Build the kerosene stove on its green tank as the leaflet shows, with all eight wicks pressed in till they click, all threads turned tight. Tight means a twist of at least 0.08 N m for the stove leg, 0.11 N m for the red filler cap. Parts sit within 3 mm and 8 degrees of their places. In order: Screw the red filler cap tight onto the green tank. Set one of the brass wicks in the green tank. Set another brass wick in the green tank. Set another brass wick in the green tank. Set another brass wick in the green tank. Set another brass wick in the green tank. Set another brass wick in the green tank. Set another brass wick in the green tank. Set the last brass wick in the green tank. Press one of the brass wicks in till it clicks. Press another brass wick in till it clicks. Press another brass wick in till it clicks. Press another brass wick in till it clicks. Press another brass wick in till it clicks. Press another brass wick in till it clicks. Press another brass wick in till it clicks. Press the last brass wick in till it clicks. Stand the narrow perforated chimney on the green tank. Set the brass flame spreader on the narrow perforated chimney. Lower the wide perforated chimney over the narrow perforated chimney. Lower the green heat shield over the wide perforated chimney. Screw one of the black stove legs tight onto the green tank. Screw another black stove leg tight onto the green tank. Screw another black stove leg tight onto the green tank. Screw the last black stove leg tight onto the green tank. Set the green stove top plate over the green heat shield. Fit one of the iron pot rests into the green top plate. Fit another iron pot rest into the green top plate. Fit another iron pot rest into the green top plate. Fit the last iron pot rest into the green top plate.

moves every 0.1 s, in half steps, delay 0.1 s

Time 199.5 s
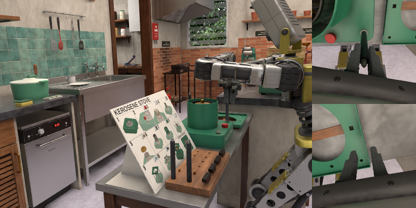C512 R616586658500600500545500589026e687524669 L588568584500600500573500569015e549521523

L500504500500604500500
L500504500500606500500
L500504500500600500500e501506503
L500504500500562500500
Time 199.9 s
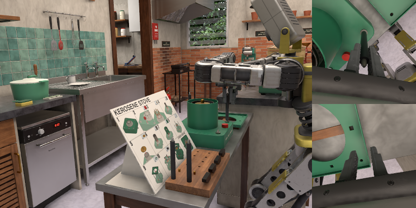C512 R616586658500600500545500589026e687524669 L588568584500600500600500496015e549523523

hold
hold
L500504500500500500500
hold
L500500500
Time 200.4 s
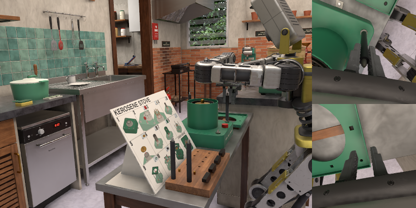C512 R616586658500600500545500589026e687524669 L588568584500600500595500468015e549523523

hold
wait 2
L500502500500454500510
L500504500500408500509
L500504500500394500500
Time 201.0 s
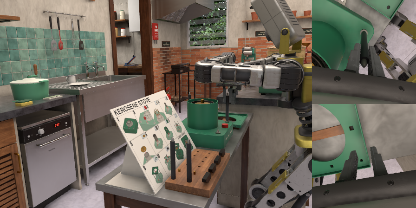C512 R616586658500600500545500589026e687524669 L588568584500600500600500492025e549523523

L499502502500394500500e501486498
L500500500500392500500
L500498500500392500500
L500500500500392500500
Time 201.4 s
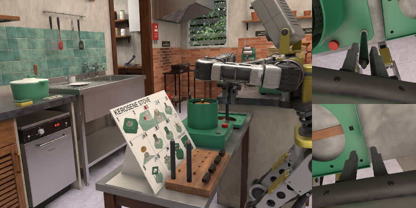C512 R616586658500600500545500589026e687524669 L588569584500600500574500567024e549521523

L500500500500392500500
L500500500500392500500e501486498
L500500500500392500500
L500500500500392500500
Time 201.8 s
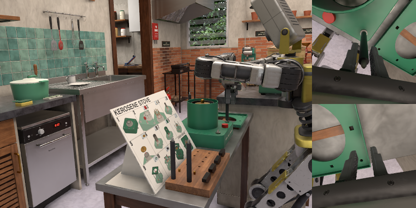C512 R616586658500600500545500589026e687524669 L588569584500600500501500600024e549519523

L500500500500394500500e503484499
L500498500500394500500
L500498500501392498500
L500500500501392498500e501486496
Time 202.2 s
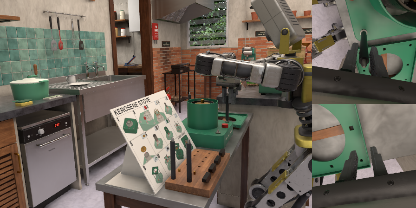C512 R616586658500600500545500589026e687524669 L588569584500600500428500569024e550515523

L500500500500392500500
L500500500498392499500
L500500500500392500500e503482497
L500498500500392500500
